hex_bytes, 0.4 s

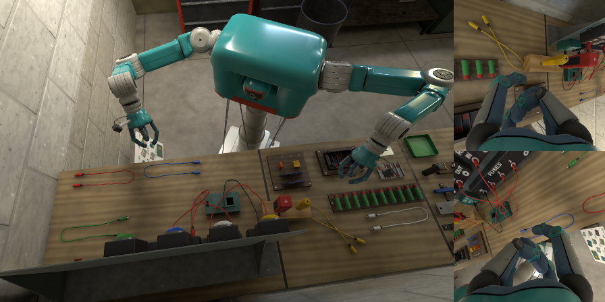R -272 753 376, 23 80 -55, -31 60 74, 0, tips 0 22 80, 15 0 123, 0 -7 98, -15 0 123. L 420 761 249, -35 80 -49, -46 -60 -66, 0, tips 0 -22 80, 15 0 123, 0 8 98, -15 0 123. Base. Camera 1860, 1 91 42, 100 -1 0

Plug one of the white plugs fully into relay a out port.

8037FF804800800800FFF800800800800800800800800800800800800C1F621956800663A47FFF8008008008008008008008008008008008007F6800800
